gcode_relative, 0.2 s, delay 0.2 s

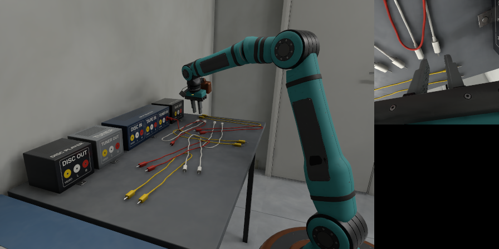R 635 -531 866, -9 -24 -97, 94 -35 0, 27. Camera 361 769 1198, 24 -93 -29, -97 -25 1

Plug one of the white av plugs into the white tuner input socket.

G91 G1 X0.1 Y-1.0 Z-19.6 A2.2 B-0.9 C0.1 S21.8
